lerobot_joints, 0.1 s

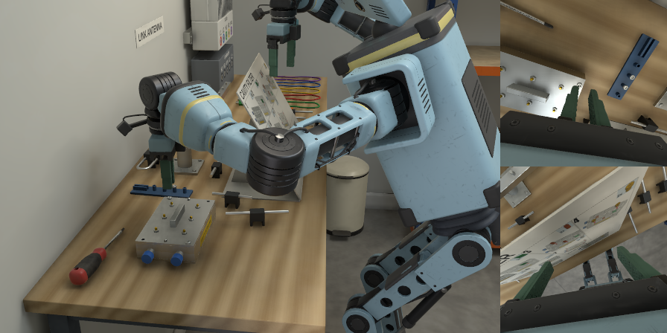R joints 143 4 -78 92 -64 101 -87, 379 52 1134, 0 0 -100, 0 -100 0, 110. L joints 97 74 -55 97 -94 105 -136, 471 487 963, 0 -1 -100, 40 -92 1, 18. Torso joints 389. Base. Camera -149 1353 1468, 40 -82 -41, -90 -43 -1
{"right_j1.pos": 143.5, "right_j2.pos": 4.3, "right_j3.pos": -78.5, "right_j4.pos": 91.9, "right_j5.pos": -63.9, "right_j6.pos": 101.4, "right_j7.pos": -87.2, "right_grip.pos": 100, "left_j1.pos": 96.8, "left_j2.pos": 73.9, "left_j3.pos": -55.0, "left_j4.pos": 96.9, "left_j5.pos": -94.0, "left_j6.pos": 104.7, "left_j7.pos": -136.0, "left_grip.pos": 17, "t1.pos": 389.4, "forward.pos": 0.0, "left.pos": 0.0, "turn_left.pos": 0.0}

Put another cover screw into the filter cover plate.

{"right_j1.pos": 143.4, "right_j2.pos": 4.3, "right_j3.pos": -78.5, "right_j4.pos": 91.8, "right_j5.pos": -63.9, "right_j6.pos": 101.4, "right_j7.pos": -87.3, "right_grip.pos": 100, "left_j1.pos": 98.5, "left_j2.pos": 68.6, "left_j3.pos": -54.7, "left_j4.pos": 96.5, "left_j5.pos": -95.1, "left_j6.pos": 107.2, "left_j7.pos": -129.3, "left_grip.pos": 21, "t1.pos": 389.4, "forward.pos": 0.0, "left.pos": 0.0, "turn_left.pos": 0.0}
